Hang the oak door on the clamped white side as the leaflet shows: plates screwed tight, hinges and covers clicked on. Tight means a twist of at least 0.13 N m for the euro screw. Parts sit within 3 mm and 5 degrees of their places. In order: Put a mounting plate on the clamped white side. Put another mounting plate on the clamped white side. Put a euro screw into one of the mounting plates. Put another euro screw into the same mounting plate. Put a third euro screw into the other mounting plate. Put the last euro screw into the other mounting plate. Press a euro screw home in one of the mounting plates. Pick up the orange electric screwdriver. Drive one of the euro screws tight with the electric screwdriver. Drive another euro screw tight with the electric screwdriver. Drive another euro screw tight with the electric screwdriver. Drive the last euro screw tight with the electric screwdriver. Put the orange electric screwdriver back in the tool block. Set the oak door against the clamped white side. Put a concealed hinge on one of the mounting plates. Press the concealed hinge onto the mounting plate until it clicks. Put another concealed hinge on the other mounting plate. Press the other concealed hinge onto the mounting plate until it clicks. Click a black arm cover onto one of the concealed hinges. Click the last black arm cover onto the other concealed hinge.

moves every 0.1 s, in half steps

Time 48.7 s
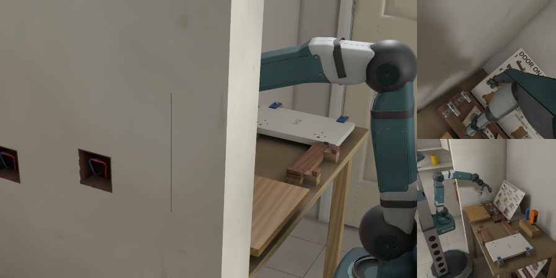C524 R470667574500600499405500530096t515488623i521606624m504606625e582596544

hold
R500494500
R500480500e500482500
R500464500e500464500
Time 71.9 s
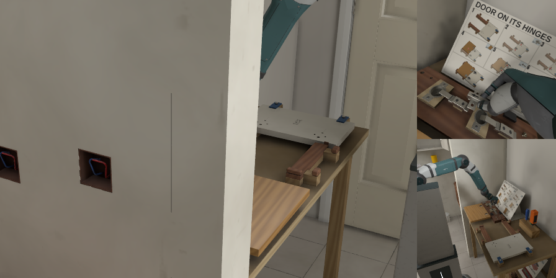C524 R486684617486595472412501547000t515536624i517557625m506545563e566560614

B431502500
B429502500
B426501501
B425501503
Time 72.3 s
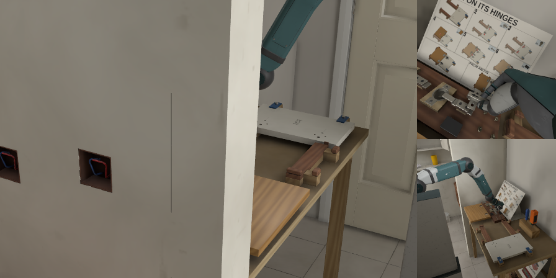C524 R500684645486595472412501547000t515536624i517557625m506545563e580560641

Rt503514495 B426501502
B427501502
B428501503
B430501503
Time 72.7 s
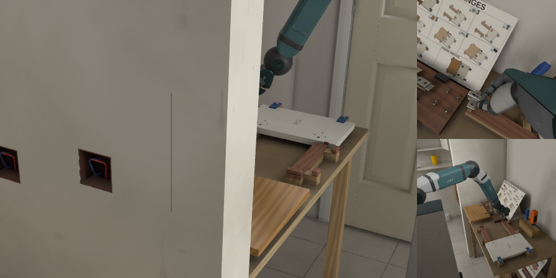C524 R514684672486595472412501547000t516536624i517558626m506545563e595560668

B433501502
B437500502
B440500503
B446500501
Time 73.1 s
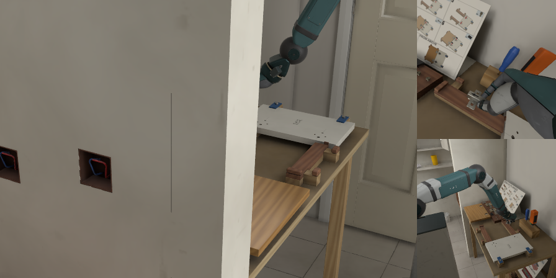C524 R527684695486595472412501547000t516536624i517558626m506545563e607560692

B451500500
B457500501
B463500501
B470500500
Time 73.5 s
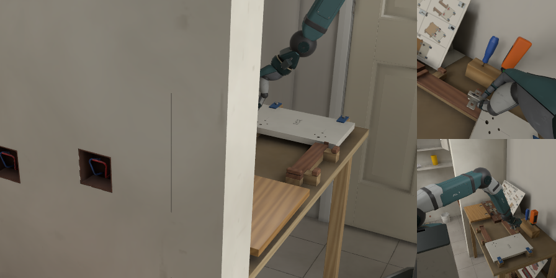C524 R535684711486595472412501547000t516536624i517558626m506545563e616560709

B477500500
B484500500
B491500500
hold
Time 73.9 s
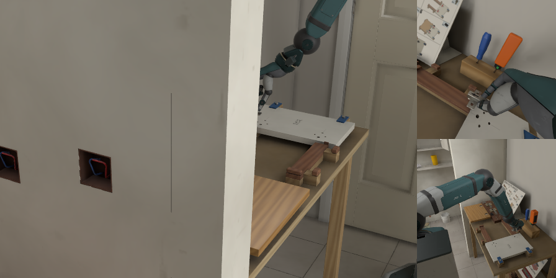C524 R537684716486595472412501547000t516536624i517558626m506545563e619560715

hold
hold
hold
hold
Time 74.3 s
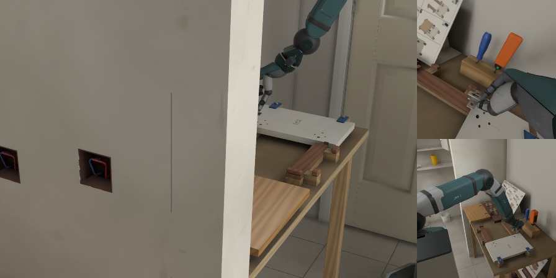C524 R537684715486595472412501547000t516536624i517558626m506545563e619560715

B500500500
hold
hold
hold
R526512521499506504500
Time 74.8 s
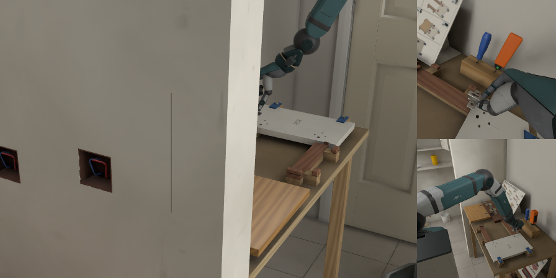C524 R537684716486595472412501547000t516536624i517558626m506545563e619560715

R548524539498512507500
R545526536497512505500
R528522522497508505500
R511520509
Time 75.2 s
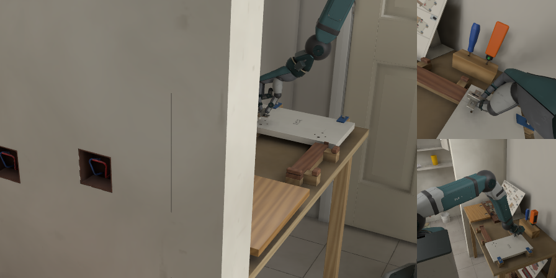C524 R545688722480594472415498553000t516536624i517558626m506545563e620561719

R505518503
R501510502
hold
hold
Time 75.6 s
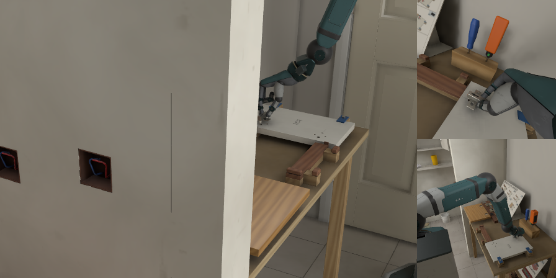C524 R545691723479594472415497553000t516536624i517558626m506545563e619564720

hold
hold
R501498502504494499500
R501498502508490499500
hold
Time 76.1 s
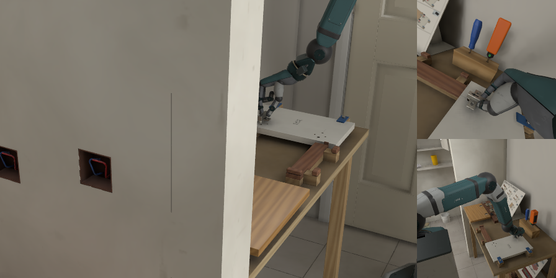C524 R546691723481595475413496550000t516536624i517558626m506545563e619563720

R500502500502498499500
R500506500
R500506500
R500506500
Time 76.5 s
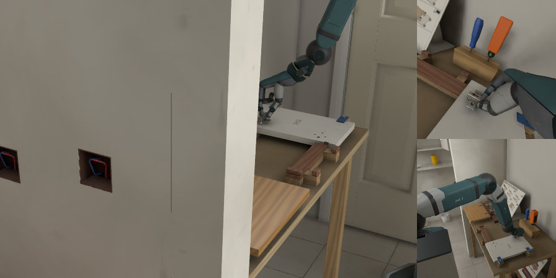C524 R546692723481595475413496549000t516536624i517558626m506545563e619564720

R500506500
R502506499
R500506500
R500508500
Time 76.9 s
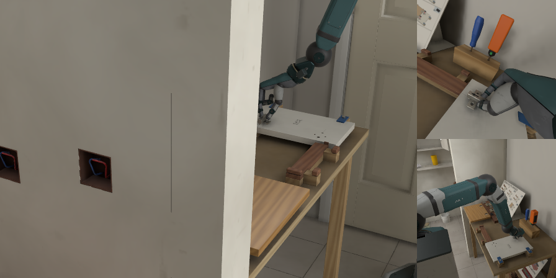C524 R545693723481595475413496549000t517536624i517558626m506545563e619566720

R500508500
hold
hold
hold
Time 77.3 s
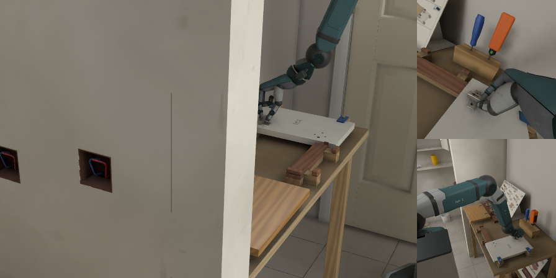C524 R546694723481595475413496549000t517536624i517558626m506545563e619567720

Rt501507498i501492497
Rt500499500i500499500
Rt500498500i500502500
Rt500496500i500504500
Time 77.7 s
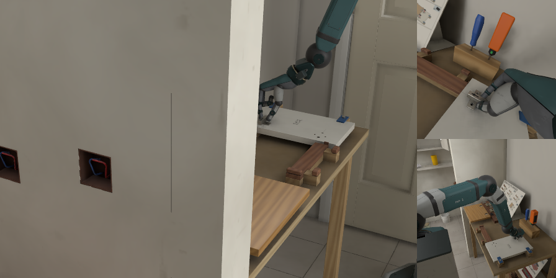C524 R545694723481595475413496549003t516534624i516559626m506545563e619567720

Rt500494500i499507500m500500502
Rt499494500m500500504
Rt499497500i499504500m500499504
Rm500499507
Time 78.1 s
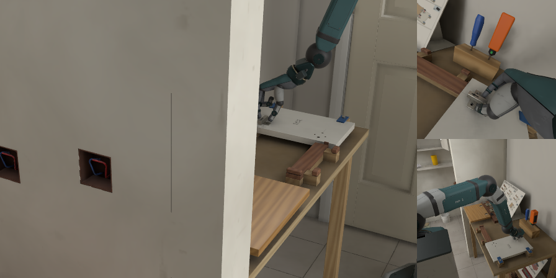C524 R545694723481595475413496549012t516528624i516565626m506545566e619567720

Rm500500504
R502498499m500501504
R502492499m500500502
R500482500m500500502
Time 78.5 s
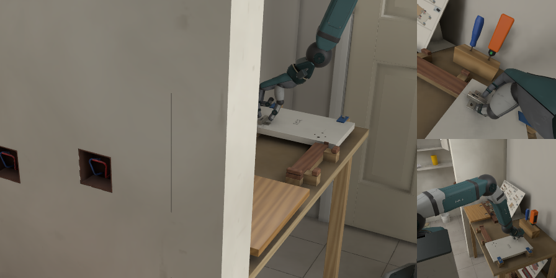C524 R546693723481595475413496549012t515528624i516566626m506544572e619566720

R505472496m500500502
R515462489499498498500m500500502
R527460481501496496500
R536464474500496494500
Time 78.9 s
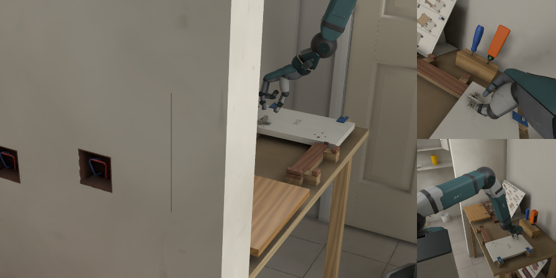C524 R550685720483595475412497548011t515528624i516566626m506544574e620557719

R532478475498496494500
R517490486499498496500
hold
hold
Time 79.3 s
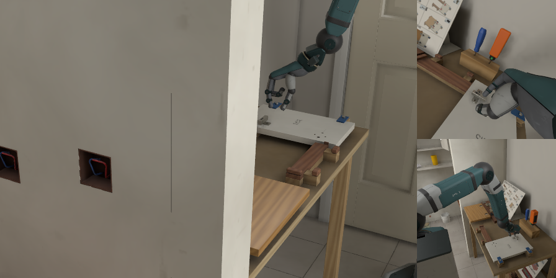C524 R553683718486595474412499547011t515528624i516566626m506544574e621552717

hold
B503500500
B510500500
B518500500
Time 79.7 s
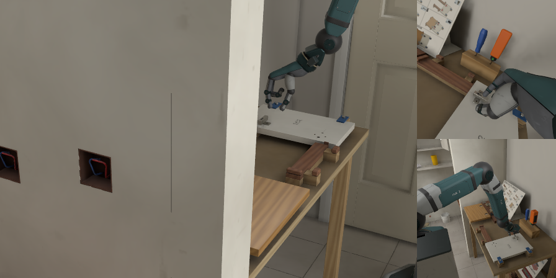C524 R552683716486595474412500547011t515528624i516566626m506544574e620553716

B525500500
B531500500
B537500500
B544500499
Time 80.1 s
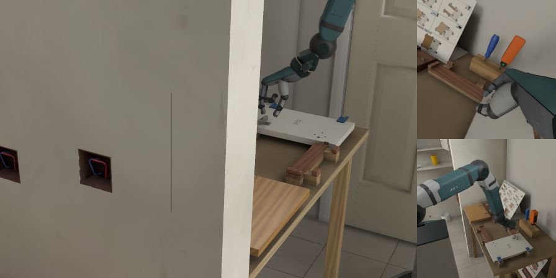C524 R546683703486595474412500547011t515528624i516566626m506544574e614553704

B550500499
B555500500
B559500500
R500500500 B564500500
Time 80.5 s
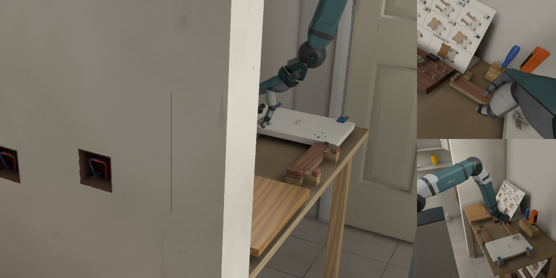C524 R535683682486595474412500547011t515528624i516566626m506544574e604553684

B567500500
B570500500
B572500500
B573500500
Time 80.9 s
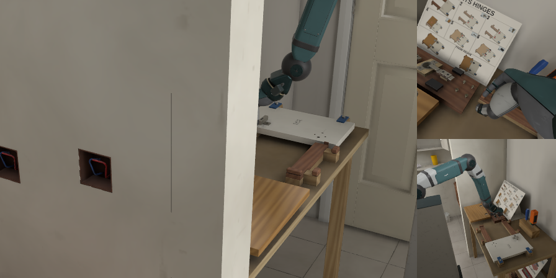C524 R523683658486595474412500547011t515528624i516566626m506544574e591553658

B574500500
B574500499
B574500499
B572500500
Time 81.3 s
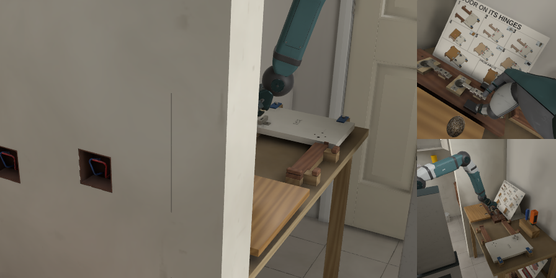C524 R507683627486595474412500547011t515528624i516566626m506544574e576553630

B569500500
B566500500
B563500500
B558500500
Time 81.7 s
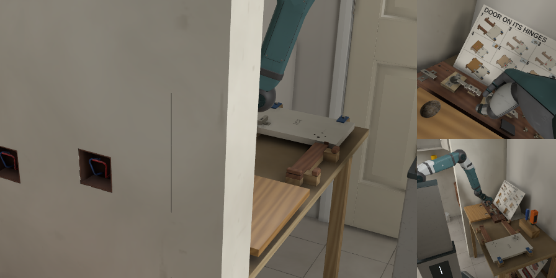C524 R494683602486595474412500547011t515528624i516566626m506544574e563553605

B554500500
B548500500
B543500500
B536500500
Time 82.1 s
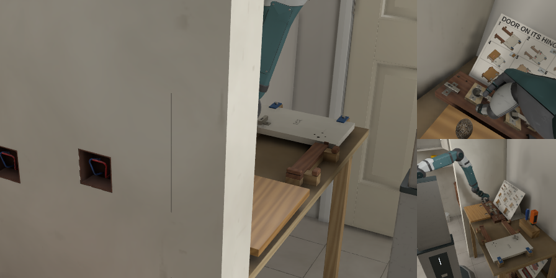C524 R485683585486596474412500547011t515528624i516566626m506544574e554553586

B530500500
B523500500
B515500500
B508500500
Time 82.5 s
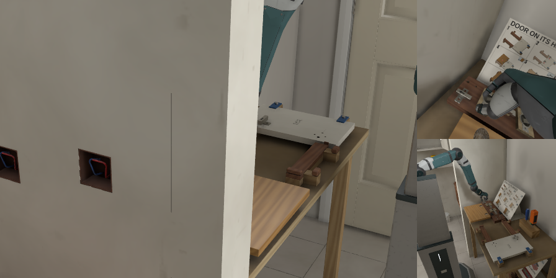C524 R481683577486596474412500547011t515528624i516566626m506544574e549553577

hold
hold
hold
hold
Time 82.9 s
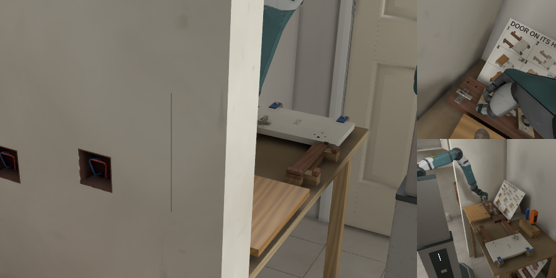C524 R481683577486595474412500547011t515528624i516566626m506544574e549553576

hold
hold
hold
R476524485496502501500
R455546471492502502500
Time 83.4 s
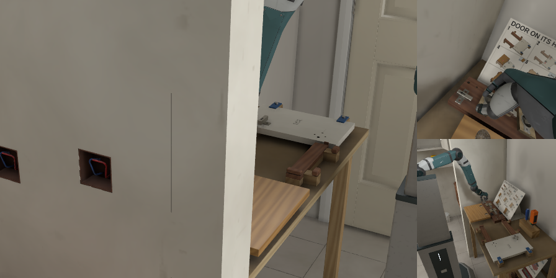C524 R479685576485595473412500548011t515528624i516566626m506544574e548555575

R459550471494502502500
R475538481497500503500
R491526490
R496520493
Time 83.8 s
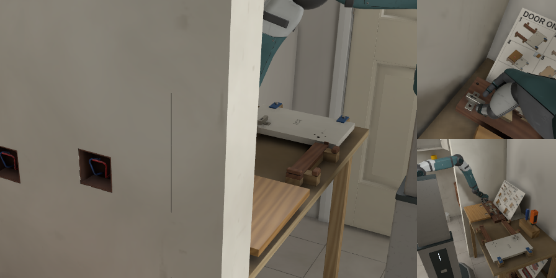C524 R473694571484594470412500548011t515528624i516566626m506544574e547566573

R498514494
R499510496
R499504498
hold
